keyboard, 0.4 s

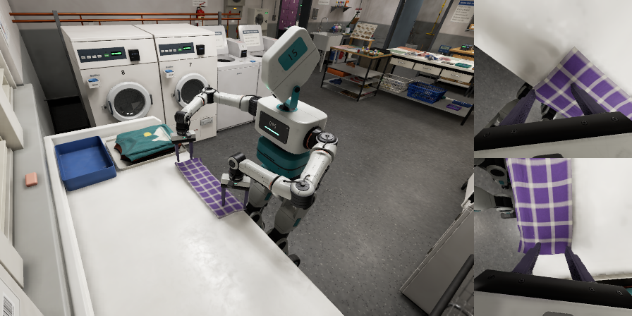R -253 833 1174, 0 100 0, -93 0 -38, 63. L 37 866 857, 0 100 0, -99 0 13, 92. Base. Camera 1731, 3 57 82, 100 -6 0

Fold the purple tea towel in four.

R> d1 r2 w7 e16 x7
